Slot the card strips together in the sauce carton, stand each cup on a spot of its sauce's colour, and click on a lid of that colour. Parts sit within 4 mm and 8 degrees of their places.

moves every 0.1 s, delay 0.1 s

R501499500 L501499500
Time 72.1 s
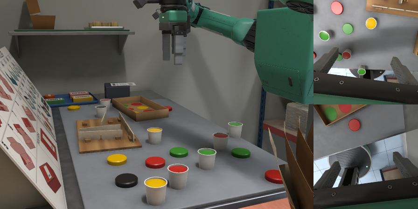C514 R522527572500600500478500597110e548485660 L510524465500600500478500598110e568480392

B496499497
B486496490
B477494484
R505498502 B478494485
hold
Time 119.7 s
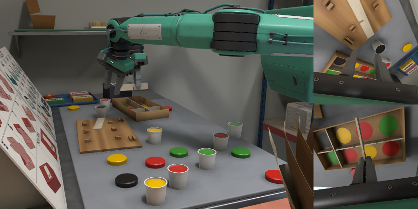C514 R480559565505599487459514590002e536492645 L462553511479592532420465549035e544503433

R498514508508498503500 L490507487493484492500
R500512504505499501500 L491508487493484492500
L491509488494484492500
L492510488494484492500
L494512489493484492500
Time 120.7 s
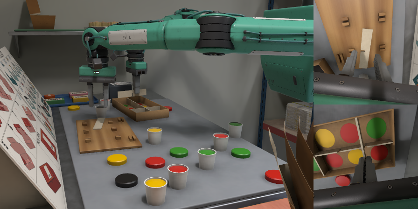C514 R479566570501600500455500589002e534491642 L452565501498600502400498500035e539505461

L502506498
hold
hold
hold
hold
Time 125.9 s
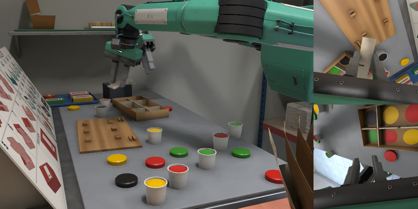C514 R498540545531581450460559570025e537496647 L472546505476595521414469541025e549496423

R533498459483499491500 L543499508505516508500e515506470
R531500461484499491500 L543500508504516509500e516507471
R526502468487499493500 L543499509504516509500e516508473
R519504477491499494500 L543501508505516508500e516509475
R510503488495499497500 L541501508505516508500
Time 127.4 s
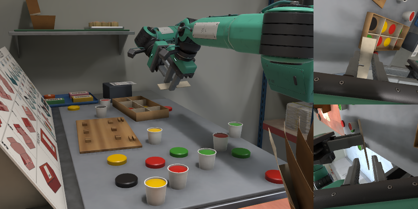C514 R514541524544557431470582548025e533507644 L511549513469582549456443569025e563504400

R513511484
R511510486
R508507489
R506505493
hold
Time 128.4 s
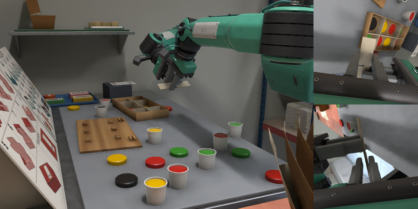C514 R519547517545557431470582548002e531510640 L511549513469582548456443569025e563504400

hold
hold
L501500500500500500513
hold
hold
hold
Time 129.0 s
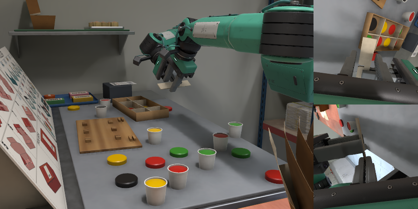C514 R519547517545557431470582548002e531510640 L511549513469582548456443569038e563504400

L502497498
L506489489
R499500502e499497499 L511483476499500500518
R493502508502500502500 L514486460496501498500
R487504516505501503500 L515495449493502496500e530491473
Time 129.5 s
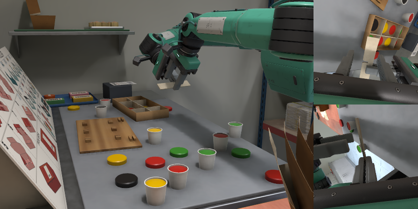C514 R519547518545557431470582548002e531509640 L513545506469583547455444570056e566502396

R482506521510501506500 L514504443491502494500
R480507523513501508500 L514508443490501493500
R480507523515501509500 L514510442489501493500
R480507523516502509500e500477497 L514511441489502494500
R480507524516502510500 L514511442489502494500
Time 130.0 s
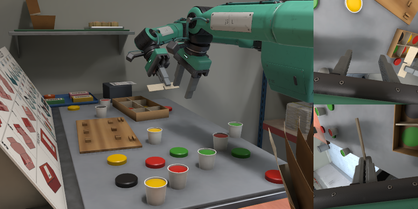C514 R509551529536574443462567564002e532503642 L519548477479592533453461579056e582500383

R480507524516501510500 L514510442489502494500e527499485
R480507525516501510500 L513510442489501493500e526499486
R480506525516502509500 L513510442490501493500e524499489
R479505525516502509500 L513510442490501494500
R480506524516502509500 L513511444489502494500
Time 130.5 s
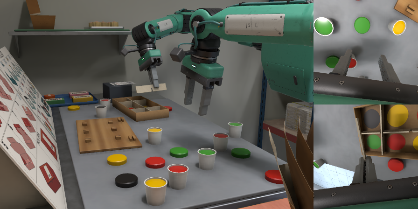C514 R497555543519593469455536582002e532491640 L526554443491599515452483586056e600500373

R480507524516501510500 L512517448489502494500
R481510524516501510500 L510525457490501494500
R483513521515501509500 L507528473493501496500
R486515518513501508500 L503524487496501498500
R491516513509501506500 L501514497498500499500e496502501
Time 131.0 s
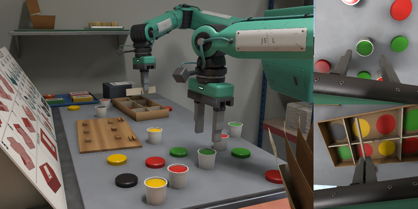C514 R487562554503600495453506588002e531487636 L530566424500600501454499589056e606504370

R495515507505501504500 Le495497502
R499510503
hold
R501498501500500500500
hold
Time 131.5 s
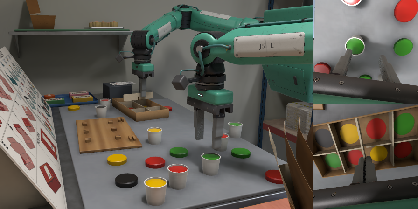C514 R486566555500600500454500589002e530488634 L530567424500600500453500588056e606504370

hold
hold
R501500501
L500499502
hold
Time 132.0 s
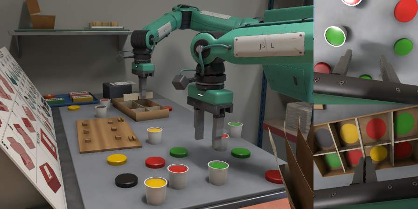C514 R486566556500600500454500589002e530488634 L530567424500600500453500588056e606504370

hold
hold
R501503501498500504500 L503498490
R501507501497501507500e503501506 L505497479
R501509500e502502505 L507497470
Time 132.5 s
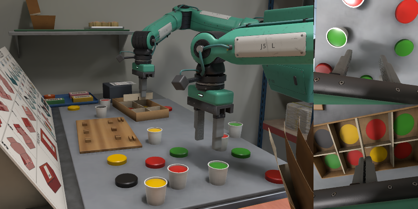C514 R486567556497600498454500589002e531488635 L530567422500600500453500588056e607504370

R501507500499500502500e499504500 L508498467
R502506501e499502499 L507504468
R503503502e500500500 L505510475
R502503502501500499500e498502497 L503514485
R501505501501500497500 L502516494
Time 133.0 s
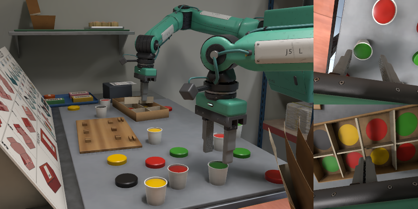C514 R487570556494600497455500589002e531488637 L533569407500600501453499588056e617505367

R500507500502500495500 L501514499
R500508500502500495500 L501510501499500500481
R500509500
R501511501 L501500501
R501511501 L501498501500500501495
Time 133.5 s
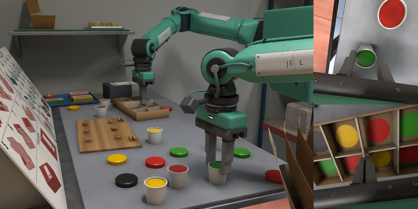C514 R486575556500600500455500589002e529491634 L533575406500600500453500588040e617507367

R501511501
R501509501 L500499501
hold
hold
hold
R501499501
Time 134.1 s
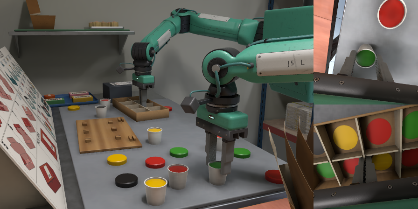C514 R486577556500600500455500589002e529492633 L533575406499600500453500588039e617507367

hold
hold
hold
R500500501500500500520
hold
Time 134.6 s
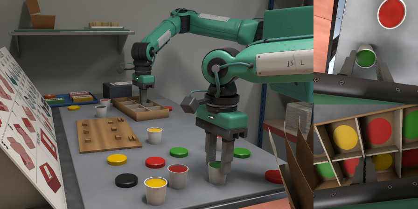C514 R486577556500600500455500589014e529492633 L533575406500600500453500588039e617507367

hold
hold
R501495500 L501496500
R501487501 L501489500
R498478501500501500534 L500479503
R490472503500504500500 L499467508
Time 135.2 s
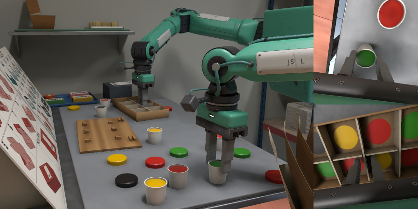C514 R486575556500600500455500589022e529491634 L533573406500600500453500588039e618507367

R478471504500508500500 L497462517
R465478505500513500500 L493464531500500499500
R457488506500517500500e491498481 L489473544e467487510
R453495507500519500500 L486485552e460488513
R453498508500519501500 L486495555e457492516
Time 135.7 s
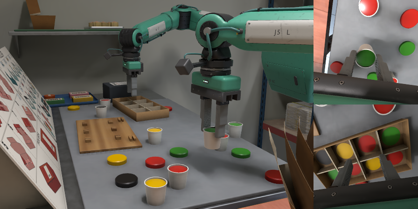C514 R470564558501600500474500597056e527488628 L529556420500600500453500588039e606501371

R455501507500519501500 L486499556e455496519
R460502506500517501500 L486499555e456496521
R468504505501513501500 L487499556e456495524
R478504504501509501500 L487499556e456495527
L487498556e456495531
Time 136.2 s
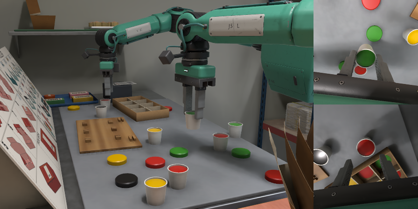C514 R449565561500600500503500600056e522492616 L522556449500600500453501588039e583498382

R498500501 L486498555e458498532
L486499555e460498534
R501499500 L486499555e460498539
L487500555e463500540
L487499555e465499543
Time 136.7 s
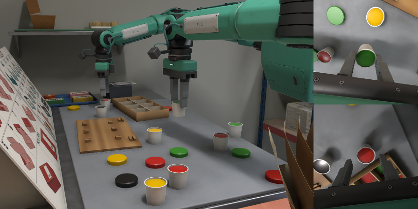C514 R448566561500600500505500600056e521493616 L515556478501600500453501588039e562496402

L487499555e467500545
L486499555e470501546
L486499555e473502547
L487499555e476500549
L487499554e478501552
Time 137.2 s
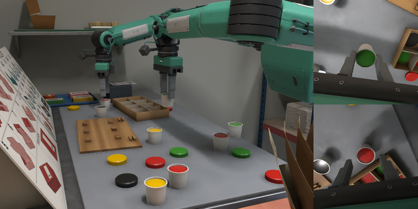C514 R447566561500600500505500600056e521493616 L508556507501600500453501588039e548495426

L487500554e481502553
L487504552
L489510545
L492515533
L495515520
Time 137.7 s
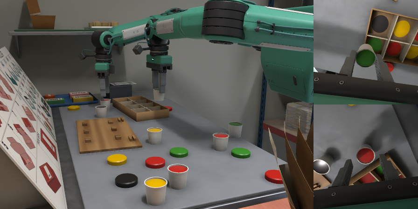C514 R447566562500600500505500600056e521493616 L501559533501600499453501588039e540498451

L498508508
L500502501
hold
hold
hold
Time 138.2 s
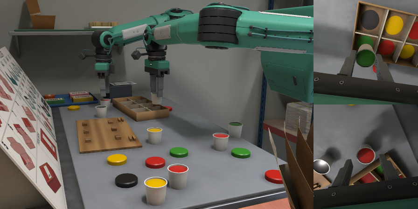C514 R448566561500600500505500600056e521493616 L500562537500600500453500589039e540500453

hold
R501498499 L502499497
hold
hold
hold
R502506500 L501510500
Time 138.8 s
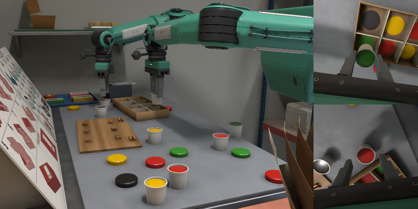C514 R447566561500600500505500600056e521493616 L500562537500600500453500589039e540500452

R502513500 L501520500
R501516500500501500500 L501524499e499511502
R501513500 L501519499e499510502
R502509500500500500500 L502514499e499510502
R501505499 L502509500e500506501
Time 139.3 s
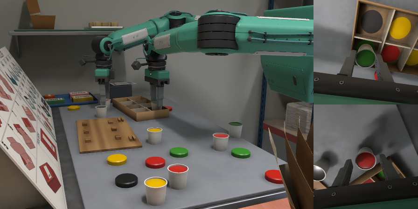C514 R448572561500600500506500600056e521496616 L500573537500600500453500589039e540505453

L501503500e500504501
L501500499e500504500
Le500503500
R502499500500500500481
hold
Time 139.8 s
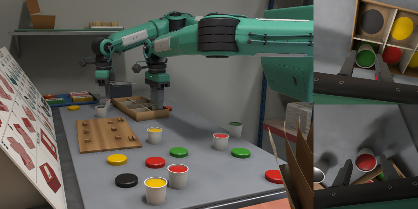C514 R448573561500600500506500600041e521496615 L500574537500600500453500589039e540506453

hold
R501499499
hold
R501499499500500500496
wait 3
L501500499500500500512
hold
hold
